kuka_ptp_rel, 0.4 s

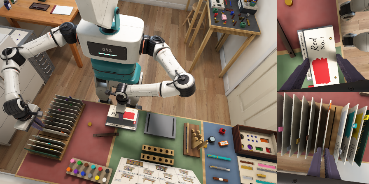R joints 78 53 -81 87 -97 89 -54, 509 -325 104, 0 0 -100, 100 -4 0, 10. L joints 103 32 -118 127 -93 66 2, 324 111 84, 0 -1 -100, -100 1 0, 79. Torso joints 386. Base. Camera 743 226 1032, -53 -4 -85, -16 99 5

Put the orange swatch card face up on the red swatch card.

R: PTP_REL {A1 -2.39, A2 -0.47, A3 -0.82, A4 -0.97, A5 -1.34, A6 -2.87, A7 -0.32}
L: PTP_REL {A1 -1.14, A2 -0.25, A3 -0.73, A4 -0.45, A5 -1.51, A6 -0.62, A7 0.31}
L: GRIP(69.0)
